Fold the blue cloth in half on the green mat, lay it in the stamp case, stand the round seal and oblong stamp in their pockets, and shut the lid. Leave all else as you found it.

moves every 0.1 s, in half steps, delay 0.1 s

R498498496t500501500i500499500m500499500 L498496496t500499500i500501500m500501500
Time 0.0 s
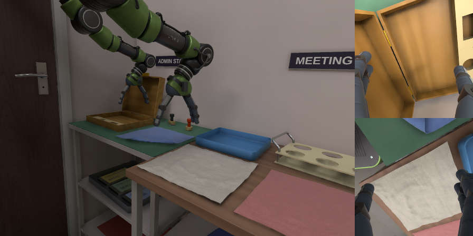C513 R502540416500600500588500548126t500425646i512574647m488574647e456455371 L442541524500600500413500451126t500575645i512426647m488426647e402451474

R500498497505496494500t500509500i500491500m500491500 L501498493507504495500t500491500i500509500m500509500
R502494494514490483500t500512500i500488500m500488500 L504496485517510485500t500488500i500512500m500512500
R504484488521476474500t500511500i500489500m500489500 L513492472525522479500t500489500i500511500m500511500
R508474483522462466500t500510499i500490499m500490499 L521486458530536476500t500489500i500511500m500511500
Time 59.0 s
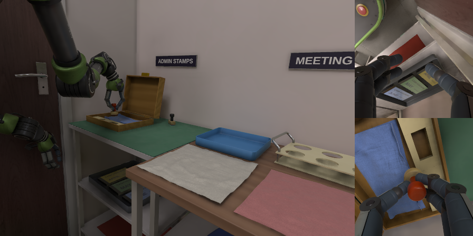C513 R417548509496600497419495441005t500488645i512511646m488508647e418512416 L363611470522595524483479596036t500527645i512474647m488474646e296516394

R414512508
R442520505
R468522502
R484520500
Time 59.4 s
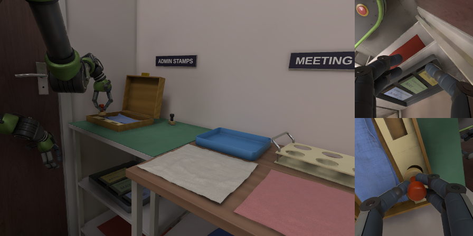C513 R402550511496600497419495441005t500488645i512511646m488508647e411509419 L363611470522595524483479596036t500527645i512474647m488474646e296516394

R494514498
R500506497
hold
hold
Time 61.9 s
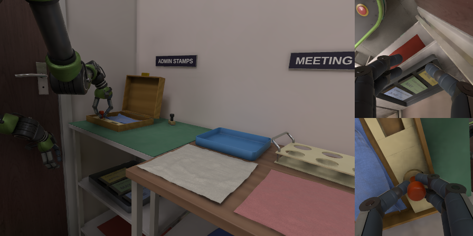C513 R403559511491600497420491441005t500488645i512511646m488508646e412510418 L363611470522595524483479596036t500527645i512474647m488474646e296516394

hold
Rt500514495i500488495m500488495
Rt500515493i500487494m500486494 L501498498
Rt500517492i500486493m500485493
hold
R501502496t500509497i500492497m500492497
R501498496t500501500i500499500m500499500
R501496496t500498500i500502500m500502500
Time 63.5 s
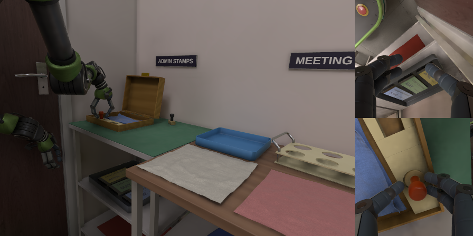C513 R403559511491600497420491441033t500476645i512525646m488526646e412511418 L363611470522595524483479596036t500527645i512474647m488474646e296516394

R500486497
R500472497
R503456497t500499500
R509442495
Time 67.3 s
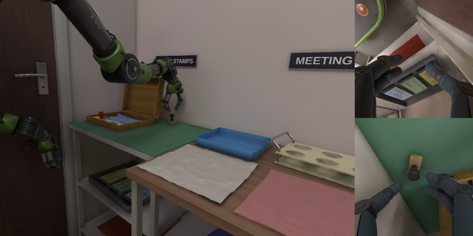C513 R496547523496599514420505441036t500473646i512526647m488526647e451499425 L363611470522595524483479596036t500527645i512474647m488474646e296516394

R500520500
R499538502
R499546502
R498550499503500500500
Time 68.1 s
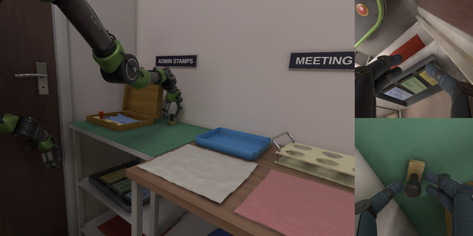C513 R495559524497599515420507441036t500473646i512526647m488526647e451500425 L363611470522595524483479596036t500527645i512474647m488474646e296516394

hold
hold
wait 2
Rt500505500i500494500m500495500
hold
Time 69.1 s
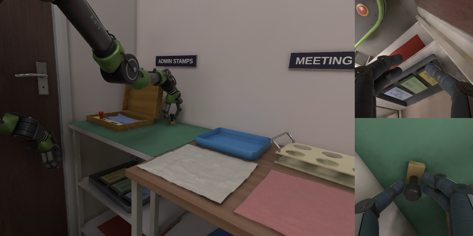C513 R495561524497599515420507441025t500479646i512520647m488521647e451500425 L363611470522595524483479596036t500527645i512474647m488474646e296516394

Rt500505500i500494500m500494500
Rt500505500i500494500m500494500
Rt500505500i500494500m500494500
Rt500505500i500494500m500494500
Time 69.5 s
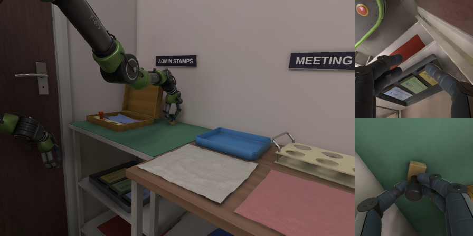C513 R495560524497599515420507441011t500485646i512513647m488513647e451500425 L363611470522595524483479596036t500527645i512474647m488474646e296516394

Rt500500499i500499499m500494500
Rm500497500
Rt500509496i500492496m500495497
Rt500517493i500487495m500491495
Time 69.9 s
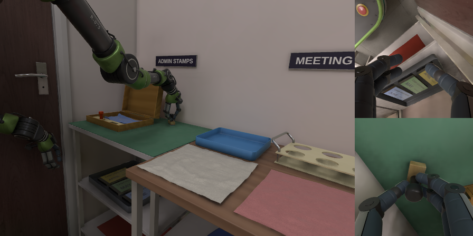C513 R495560524497599515420507441009t500484646i512512647m488510648e451500425 L363611470522595524483479596036t500527645i512474647m488474646e296516394

hold
Rm500491496
R500494497t500513495i500487495m500490496
R500484497
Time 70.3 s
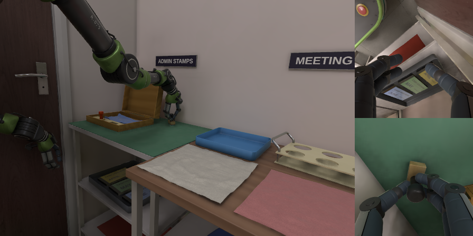C513 R495560524497599515420507441005t500488645i512511647m488509646e451500425 L363611470522595524483479596036t500527645i512474647m488474646e296516394

R498470496
R496456489500498500500
R487450474497494500500
R478450454497488500500
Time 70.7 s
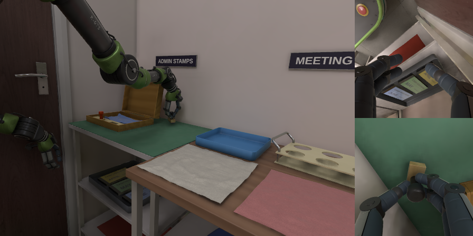C513 R495556524497599515420507441005t500488645i512511647m488509646e451501424 L363611470522595524483479596036t500527645i512474647m488474646e296516394

R462458436497484500500
R443474421497478500500t500515494i500486494m500489495
R423486417494474501500t500516492i500484493m500487494
R408492420494472501500t500518491i500483492m500486493
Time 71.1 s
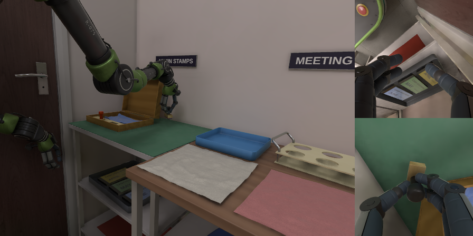C513 R489549514496599513425506434005t500488645i512511647m488509646e447510415 L363611470522595524483479596036t500527645i512474647m488474646e296516394

R397494430494472501500
R388496438494472501500t500517492
R382496448494474501500
R379496456496474499500
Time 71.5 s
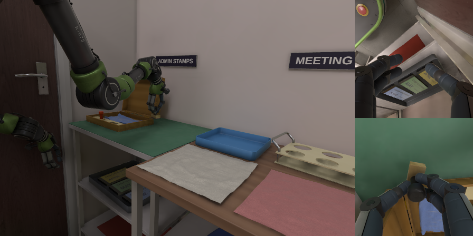C513 R472548501495599510438504422004t500489644i512511647m488509646e439520404 L363611470522595524483479596036t500527645i512474647m488474646e296516394

R377496465496476499500
R375496471496476499500
R374496481494478501500
R375496489497480500500t500515493i500484493m500487494
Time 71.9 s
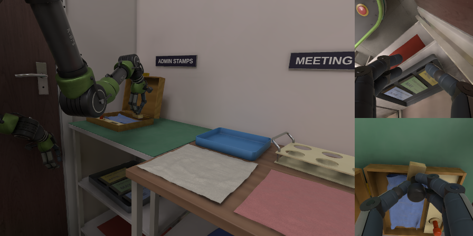C513 R450547494495600506450503413004t500489645i512511647m488509646e431524396 L363611470522595524483479596036t500527645i512474647m488474646e296516394

R384502494497482500500t500512496i500487495m500490496
R399508498497486500500
R423516500497490500500t500512495
R449520500499492502500
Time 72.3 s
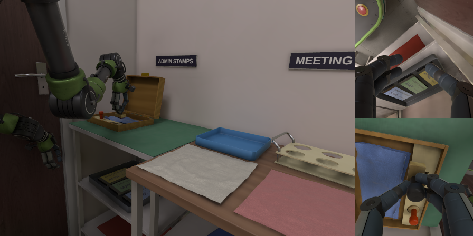C513 R430548493495600504460501408005t500488645i512511647m488509646e425525395 L363611470522595524483479596036t500527645i512474647m488474646e296516394

R472520500
R488518498
R497512497
R500506497
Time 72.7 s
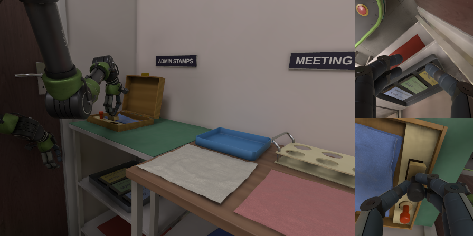C513 R423551493494600503464500407005t500488645i512511647m488509646e423526394 L363611470522595524483479596036t500527645i512474647m488474646e296516394

hold
hold
hold
R501500498500500503500
R502504501501500506500
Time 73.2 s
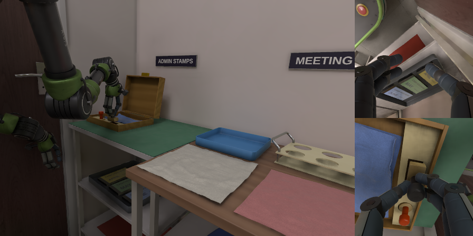C513 R423552493494600503464500407005t500488645i512511647m488509646e423526394 L363611470522595524483479596036t500527645i512474647m488474646e296516394

R505508504501502511500
R505510504501502511500
R504512501
R503512500
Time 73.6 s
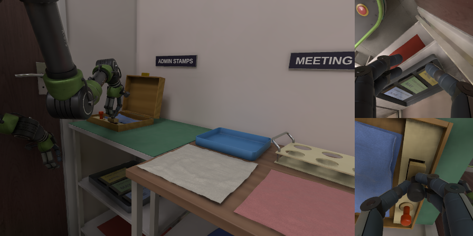C513 R423554494488599503463498407005t500488645i512511647m488509646e424526394 L363611470522595524483479596036t500527645i512474647m488474646e296516394

R501512498
R498512499
R500512497
R500514497
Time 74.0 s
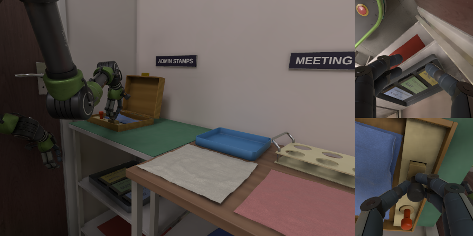C513 R423556494488599503463498407005t500488645i512511647m488509646e425526394 L363611470522595524483479596036t500527645i512474647m488474646e296516394

R500514497
R500512497
R500512497
R500510497
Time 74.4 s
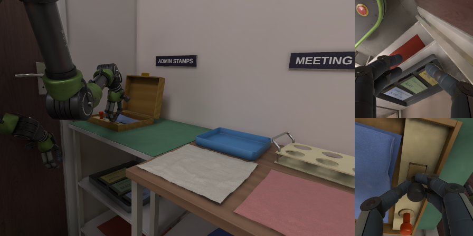C513 R423559494488599503463498407005t500488645i512511647m488509646e424526393 L363611470522595524483479596036t500527645i512474647m488474646e296516394

Ri500486494m500489495
R501506498t500514494i500484493m500488494
Rt500516493i500483493m500486494
Rt500517492i500482492m500486493
R501500498
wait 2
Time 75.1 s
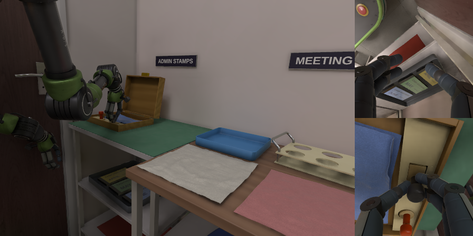C513 R423559494488599503463498407004t500488645i512511647m488509646e424526393 L363611470522595524483479596036t500527645i512474647m488474646e296516394

hold
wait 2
R500496497t500511495i500488495m500491496
R500492497t500503499i500497499m500498499
Rt500499500i500501500m500501500
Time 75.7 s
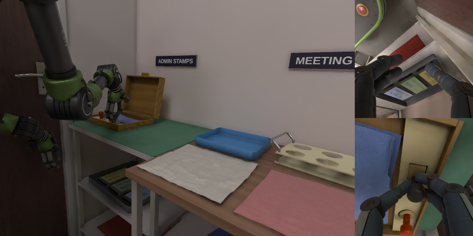C513 R423559494488599503463498407004t500488645i512511647m488509646e424526393 L363611470522595524483479596036t500527645i512474647m488474646e296516394

Rt500498500i500503500m500502500
Rt500497500i500503500m500503500
R501498498t500495500i500506500m500506500
Rt500489500i500513499m500514500
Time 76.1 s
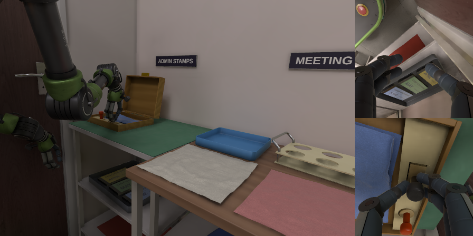C513 R423559494488599503463498407010t500486645i512513647m488511646e424526393 L363611470522595524483479596036t500527645i512474647m488474646e296516394

Rt500491500i500511499
Ri500507499m500508500
Ri500502500
hold
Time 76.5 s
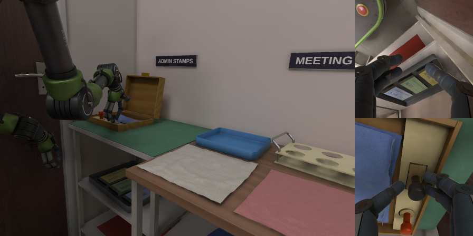C513 R423559494488599503463498407031t500476645i512524646m488523646e425526393 L363611470522595524483479596036t500527645i512474647m488474646e296516394

R500496497t500497500i500502500m500502500
R500490497
R500478497i500501500
R500458500
R502438501
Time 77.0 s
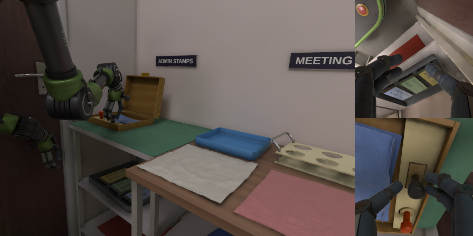C513 R423557494488599503463498407036t500473645i512526646m488525646e424526393 L363611470522595524483479596036t500527645i512474647m488474646e296516394

R505416509500502500500
R512402520501504498500t500496500i500505500m500505500
R519390534503504497500t500487500i500513500m500513500
R526386544504506495500t500487500i500513500m500513500
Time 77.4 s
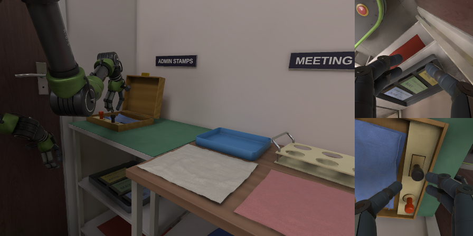C513 R424544496488599504462499408037t500472645i512526646m488526646e425524399 L363611470522595524483479596036t500527645i512474647m488474646e296516394

R532384556504508495500i500510500m500510500
R535388565502510494500
R539392573503512493500
R541398577505512491500
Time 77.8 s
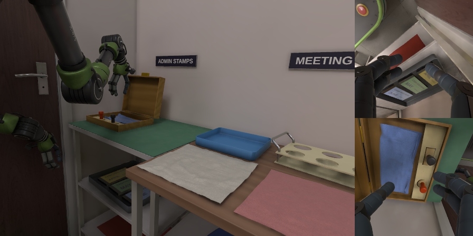C513 R429524506491599506458501409062t500460645i512539647m488539646e426515413 L363611470522595524483479596036t500527645i512474647m488474646e296516394

R544404582505514491500
R546410586505514491500
R549416591506514489500
R551426596506514489500
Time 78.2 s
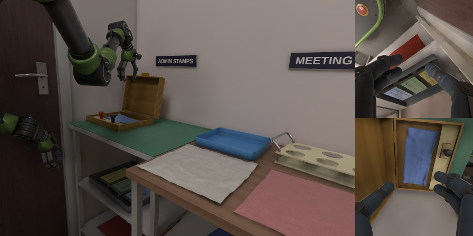C513 R437507521496600508451506413063t500459645i512540647m488540646e427501429 L363611470522595524483479596036t500527645i512474647m488474646e296516394

R553440602507516488500
R553458602507516488500
R552478598507514488500
R546494586506512489500
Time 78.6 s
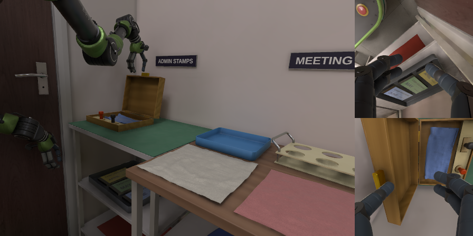C513 R446496539504599511443511418063t500459645i512540647m488540646e430482441 L363611470522595524483479596036t500527645i512474647m488474646e296516394

R535502565505510494500
R523506542504508495500
R512506520
hold
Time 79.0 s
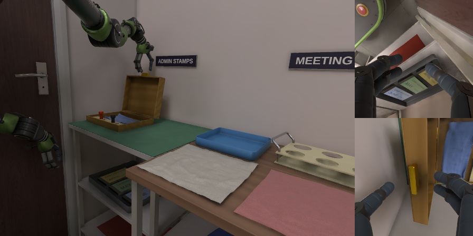C513 R453496552509599512439515422063t500459645i512540647m488540646e431466448 L363611470522595524483479596036t500527645i512474647m488474646e296516394

hold
hold
R498508496
R497520495503500500500
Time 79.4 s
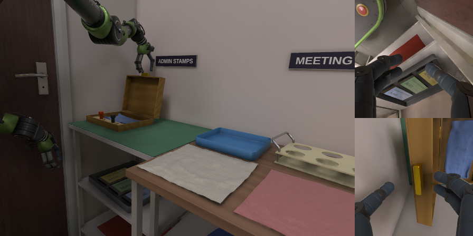C513 R454496553510599513438516423063t500459645i512540647m488540646e431465448 L363611470522595524483479596036t500527645i512474647m488474646e296516394

R493540492
R492554488
R484560479503500497500
R476556470505500494500
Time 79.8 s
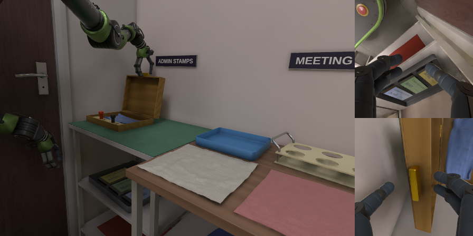C513 R453502553510598514438517423063t500459645i512540647m488540646e431470447 L363611470522595524483479596036t500527645i512474647m488474646e296516394

R459538452510500490500
R448518434516500487500
R436506417520500485500
R432502409522500482500
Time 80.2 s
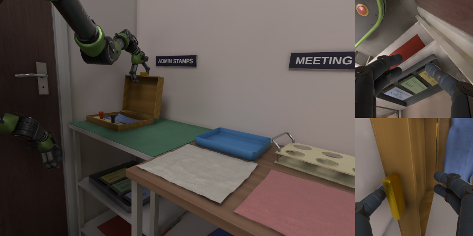C513 R447510546515597520439525424065t500458645i512540647m488540646e426487439 L363611470522595524483479596036t500527645i512474647m488474646e296516394

R431506408524500480500
R431512408524500480500t500502500
R431522411524500480500
R434530413524500480500
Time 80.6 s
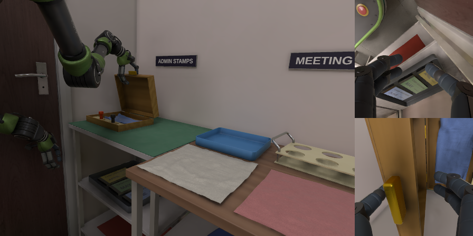C513 R435511531526591533443542429065t500458645i512540647m488540646e418507423 L363611470522595524483479596036t500527645i512474647m488474646e296516394

R436540417522500482500
R437548418522500482500
R439556422519500482500
R444562426518500484500t500499500
